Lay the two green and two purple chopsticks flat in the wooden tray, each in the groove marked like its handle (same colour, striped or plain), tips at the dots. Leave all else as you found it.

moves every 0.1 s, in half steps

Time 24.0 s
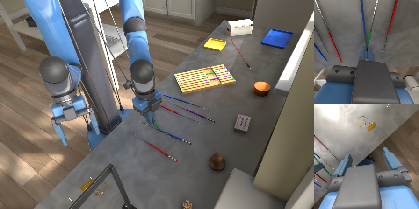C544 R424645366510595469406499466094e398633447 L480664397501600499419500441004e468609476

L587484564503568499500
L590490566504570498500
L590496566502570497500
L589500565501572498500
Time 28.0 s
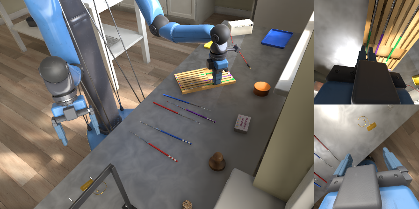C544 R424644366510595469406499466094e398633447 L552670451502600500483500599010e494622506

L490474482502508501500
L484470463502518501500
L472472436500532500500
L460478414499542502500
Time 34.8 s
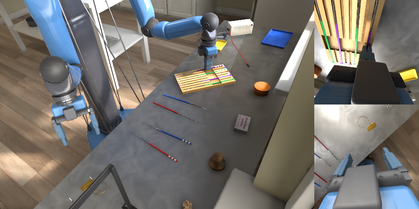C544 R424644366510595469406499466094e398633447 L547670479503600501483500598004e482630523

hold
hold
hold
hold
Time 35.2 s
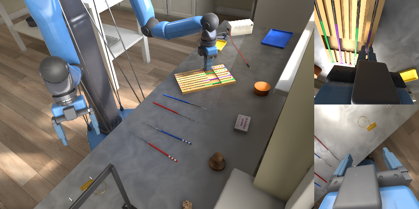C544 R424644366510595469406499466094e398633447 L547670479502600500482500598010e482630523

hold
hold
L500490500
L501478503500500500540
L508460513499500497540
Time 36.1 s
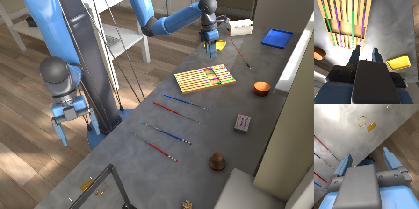C544 R424645366510595469406499466094e398633447 L553653488515599495483507598046e482631526

L534436575495500478540
L531448577498500482534
L525458576498500484500
L519470570500500488500
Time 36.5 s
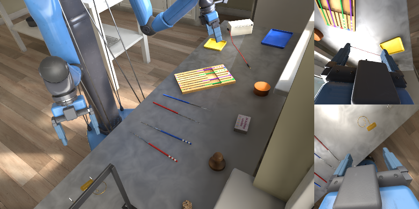C544 R424644366510595469406499466094e398633447 L560641505529595492485513598094e481631531

L514480562501498491500
L508488546
L505494529501500498500
L503498514
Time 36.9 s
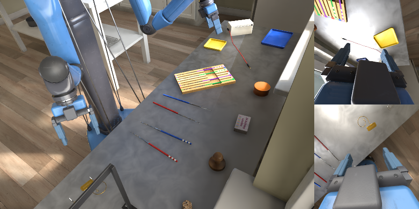C544 R424644366510595469406499466094e398633447 L562638516533594493485513598094e480632533

hold
hold
hold
hold
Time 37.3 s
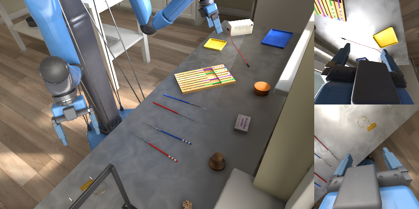C544 R424644366510595469406499466094e398633447 L562638516533594493485513598094e480632533

hold
hold
hold
hold
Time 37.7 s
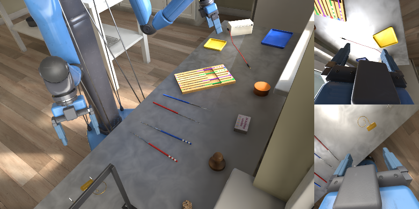C544 R424644366510595469406499466094e398633447 L562638516533594493485513598094e480631533

done
